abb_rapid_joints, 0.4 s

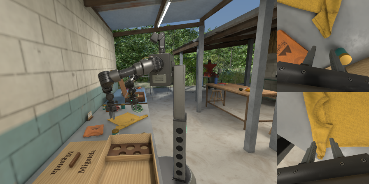R joints 75 -1 -111 97 -72 -15 -66, 377 -18 137, -4 -3 -100, 96 -27 -3, 39. L joints 76 35 -107 94 -67 -12 34, 482 272 140, -3 1 -100, -91 41 4, 39. Torso joints 926. Base. Camera -178 1273 602, 35 -92 -19, -94 -35 -5
T_ROB_R: MoveAbsJ [74.6,-0.6,-111.1,97.2,-72.3,-15.4,-66.1], vmax, fine, tool0;
T_ROB_R: g_MoveTo 38.6;
T_ROB_L: MoveAbsJ [76.3,34.6,-107.4,94.0,-67.2,-11.7,34.3], vmax, fine, tool0;
T_ROB_L: g_MoveTo 38.7;
Set_torso [926.1];
Set_base [0.0,0.0,0.0];

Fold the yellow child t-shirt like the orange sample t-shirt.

T_ROB_R: MoveAbsJ [72.8,2.6,-113.3,99.4,-69.5,-20.0,-60.8], vmax, fine, tool0;
T_ROB_R: g_MoveTo 35.6;
T_ROB_L: MoveAbsJ [72.6,26.3,-106.6,94.3,-67.2,-16.7,42.0], vmax, fine, tool0;
T_ROB_L: g_MoveTo 35.7;
